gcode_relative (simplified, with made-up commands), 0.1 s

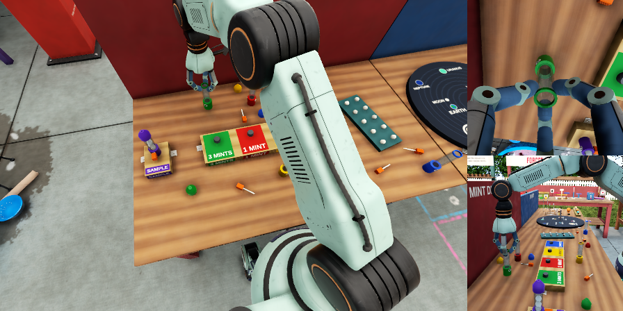R 615 157 141, 0 -1 -100, -95 32 -1, 19, tips 0 -17 145, 15 9 145, -15 9 146. Base. Head -14 62. Camera 34 194 685, 45 -11 -88, -24 -97 0

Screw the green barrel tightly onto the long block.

G91 G1 X-24.6 Y3.3 Z5.6 A0.1 B0.0 C4.6 S4.2
